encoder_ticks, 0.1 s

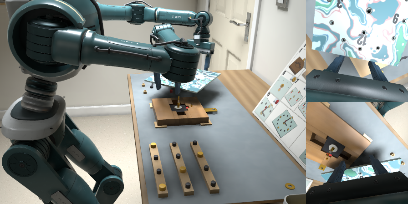R joints 80 8 -89 102 -108 84 43, 378 80 79, 12 14 -98, -77 63 0, 70. L joints 79 44 -81 75 -88 92 82, 528 266 83, -12 -13 -98, -78 63 1, 70. Torso joints 378. Base. Camera 218 -958 498, 9 91 -41, 99 -10 0
2953,2134,1037,3206,824,3007,2543,70,2952,2545,1126,2901,1046,3090,2977,70,378,0,0,2048

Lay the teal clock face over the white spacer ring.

2950,2154,1044,3270,801,3026,2674,69,2955,2480,1125,2896,1061,3105,2942,70,378,0,0,2048
